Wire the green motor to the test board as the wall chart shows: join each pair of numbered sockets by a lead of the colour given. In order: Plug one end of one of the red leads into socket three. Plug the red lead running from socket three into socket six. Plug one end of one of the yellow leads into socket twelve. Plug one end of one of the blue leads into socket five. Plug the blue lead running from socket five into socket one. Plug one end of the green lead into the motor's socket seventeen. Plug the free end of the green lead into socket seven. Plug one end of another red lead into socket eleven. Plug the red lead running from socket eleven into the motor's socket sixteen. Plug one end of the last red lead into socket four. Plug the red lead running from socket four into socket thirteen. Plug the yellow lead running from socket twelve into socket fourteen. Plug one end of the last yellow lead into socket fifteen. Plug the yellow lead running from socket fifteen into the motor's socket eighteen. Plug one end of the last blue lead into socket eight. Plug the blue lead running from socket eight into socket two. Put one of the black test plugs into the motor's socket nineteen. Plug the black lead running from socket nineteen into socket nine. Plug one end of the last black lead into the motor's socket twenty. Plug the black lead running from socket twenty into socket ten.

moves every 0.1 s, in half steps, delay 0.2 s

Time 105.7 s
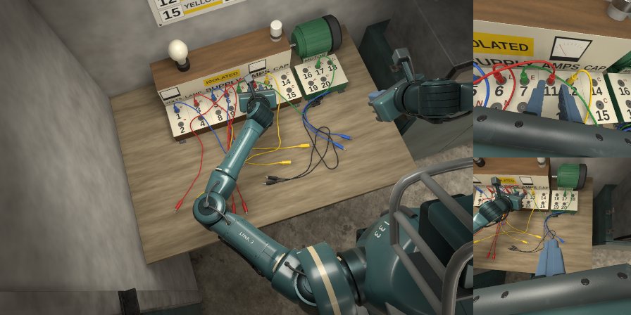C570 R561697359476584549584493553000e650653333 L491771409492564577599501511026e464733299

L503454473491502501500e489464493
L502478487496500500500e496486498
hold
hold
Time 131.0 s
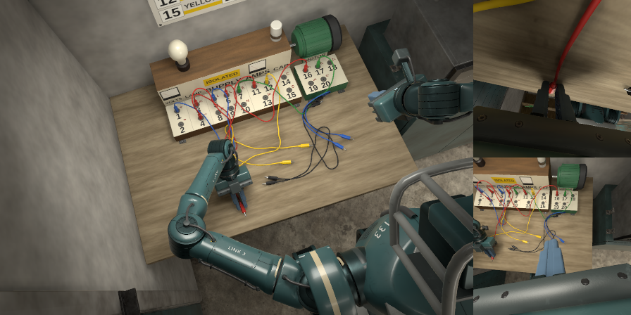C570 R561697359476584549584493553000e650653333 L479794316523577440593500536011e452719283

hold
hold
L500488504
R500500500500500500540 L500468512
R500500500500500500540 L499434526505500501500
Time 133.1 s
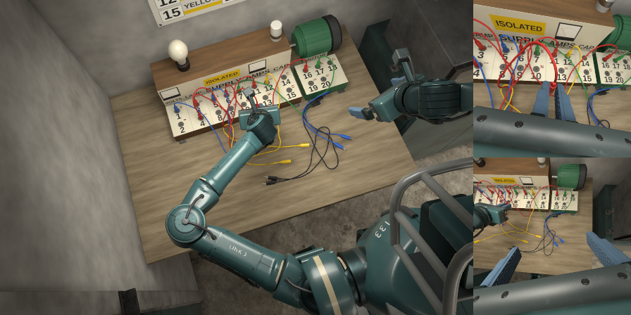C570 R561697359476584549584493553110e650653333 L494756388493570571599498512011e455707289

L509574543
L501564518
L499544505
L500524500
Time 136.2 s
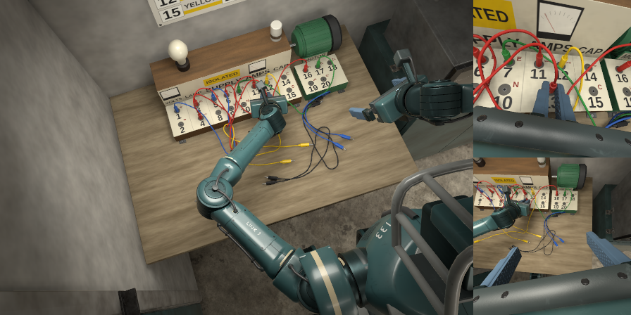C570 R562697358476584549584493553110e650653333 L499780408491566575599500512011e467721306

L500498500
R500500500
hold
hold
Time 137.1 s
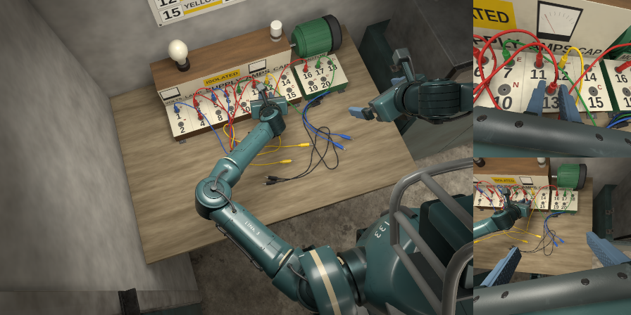C570 R561697359476584549584493553110e650654333 L499780408491564576599500512024e467721306

L501498497
L502488487
L503476473
L504450451497500499500
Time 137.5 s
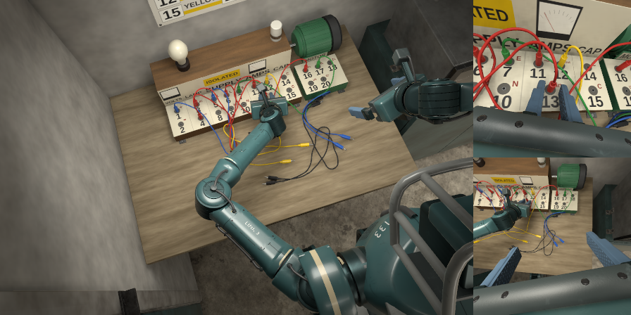C570 R561698359476584549584493553110e650654333 L500780407491564576599500512024e467721306

Re501500502 L503428433493500500504e466450457
L497414423488500500500e464438449
L486418416483502503500e468436445
L464442410475504512500
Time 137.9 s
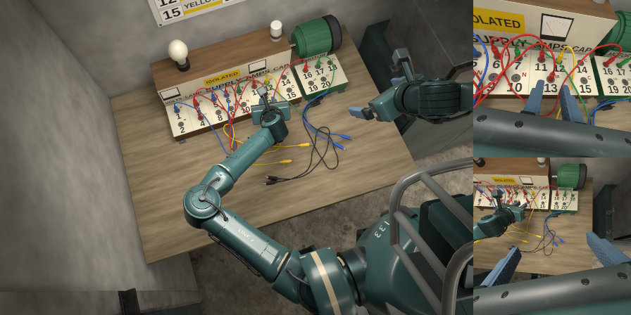C570 R561698359476584549584493553110e650654333 L501770398491566575599500512027e461715299

L443472406467508524500
L432498410457516534500
L429512417447522540500
L427518422441524541500
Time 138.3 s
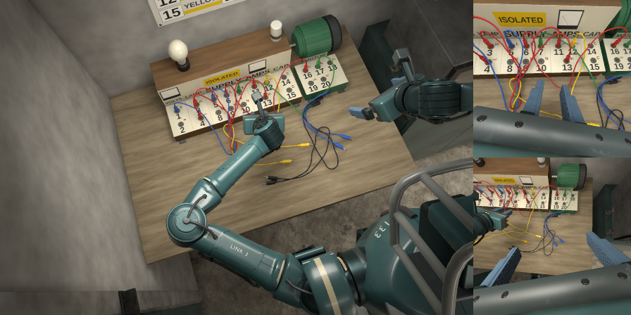C570 R562698359476584549584493553110e650654333 L492758377486578561599513507028e455704287

L427520422438526541500
L426520420433528536500e506476503
L427518422432530530500
L430516423429530525500
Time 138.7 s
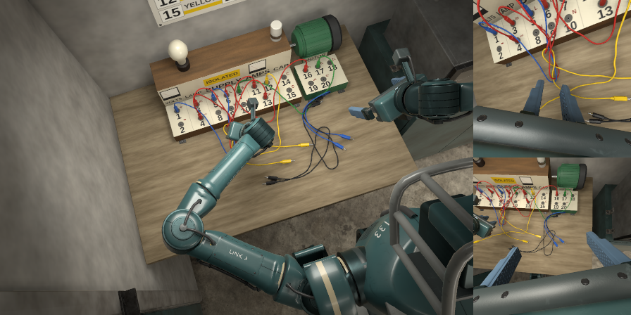C570 R562698359476584549584493553110e650654333 L479761362471590534592536483028e454699283

L430518423426530520500
L429520426425528514500
L430528427426526508500
L435546431435522503500
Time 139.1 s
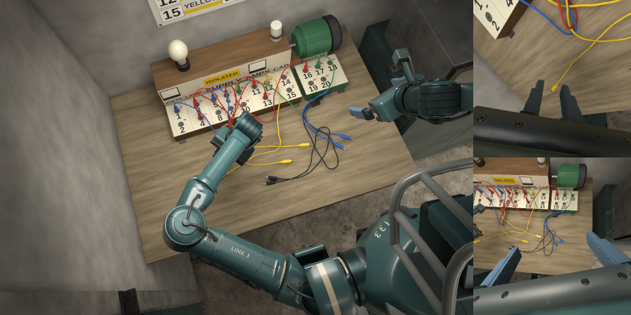C570 R561698359476584549584493553110e650654333 L463765344457590490575530442028e455697284

L442564439447516501500
L458576455468510500500e502528515
L475574473487504501500
L490556487
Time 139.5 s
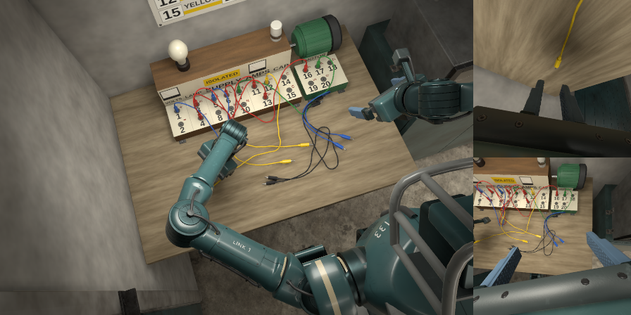C570 R561698359476584549584493553110e650654333 L450776330452578460566502424028e455701287

L497536495
L500518500
hold
hold
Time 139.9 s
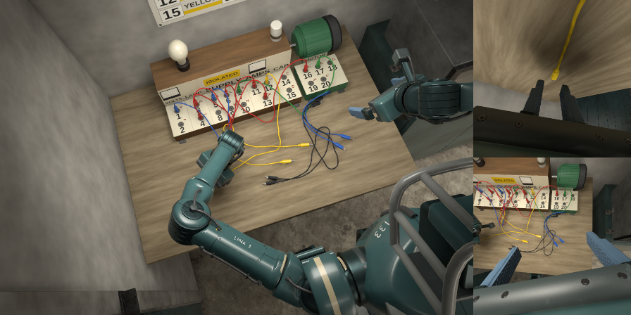C570 R561698359476584549584493553110e650654333 L448786328451576458565500424028e456706289

hold
L498512497e495516496
L495526491500498500500e493528492
L490534487e494530494
L492532491500498500500e497518495
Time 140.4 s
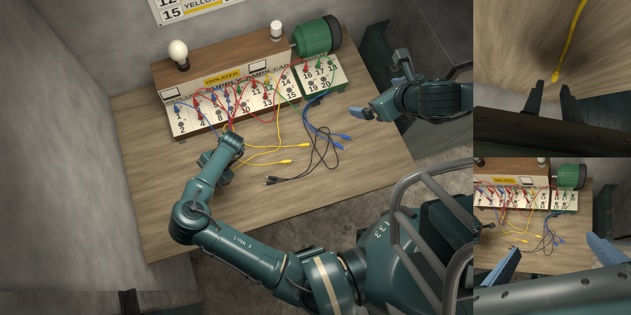C570 R561698359476584549584493553110e650653333 L448787328451577458565500424028e455707289

L497522495
L502514499
L500506500
hold
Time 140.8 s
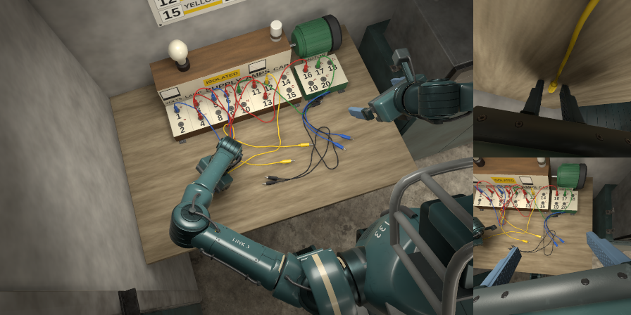C570 R562698359476584549584493553110e650654333 L446794326452576457566500425028e455712289

hold
L500506500501500497472
hold
L502506499499500498500
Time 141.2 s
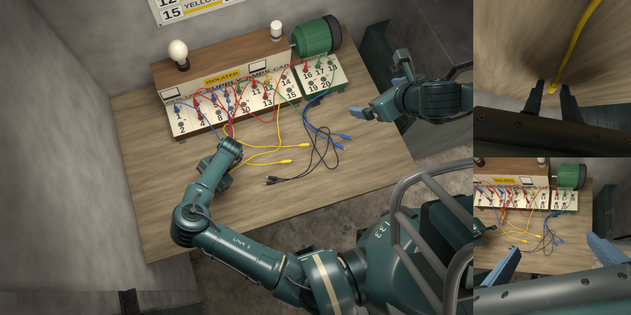C570 R562698359476584549584493553110e650654333 L446794326451576458566500425028e455712289

hold
hold
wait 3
L505488501
L509464508500500500500
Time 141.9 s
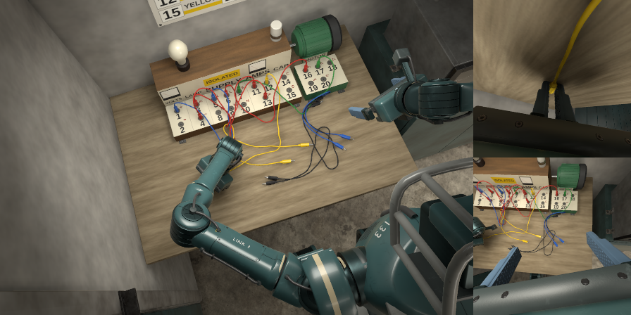C570 R562698359476584549584493553110e650654333 L446794326451576458566501425011e455712289

L516428523504500502500
L528406537508498502500
L546404556521492504500
L563416570536488507500
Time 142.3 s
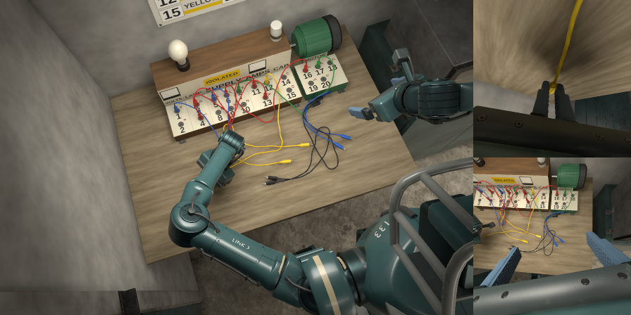C570 R561698359476584549584493553110e650654333 L449784330451577459566503425011e455709288

L577438578550482506500
L587460582559480505500e520476526
L589476582561476502500e522482529
L594480582563476498500
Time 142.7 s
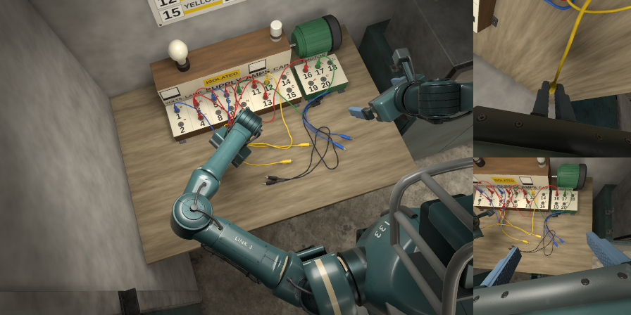C570 R562698359476584549584493553110e650654333 L463768344451584478573526436011e458701291

L595482579565474492500
L595480579566474487500
L594480578566474482500
L594480578564474479500
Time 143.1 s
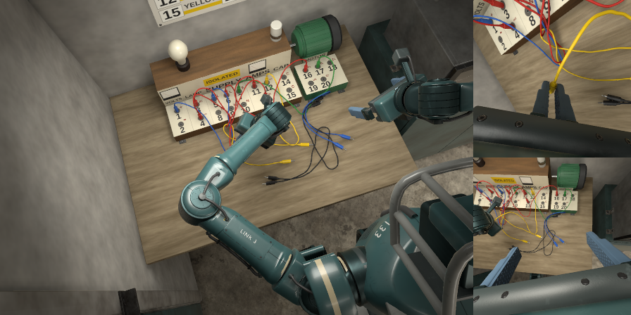C570 R561698359476584549584493553110e650653333 L482763362454588510582547468011e462699298

L594482578564474475500e525508532
L591484581564476470500e525514532
L580486590562478464500e525526532
L564490602559480461500e525536532
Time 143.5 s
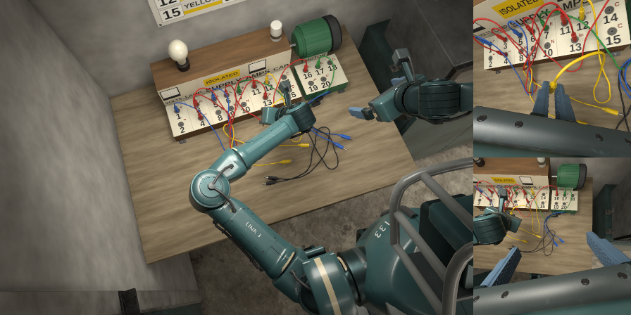C570 R561698359476584549584493553110e650653333 L502759379463582543592539506011e467700305

L540492620551484464500e528540532
L522498633539488471500e538544538
L508514637524494481500e554540545
L502534626511498491500e568538549
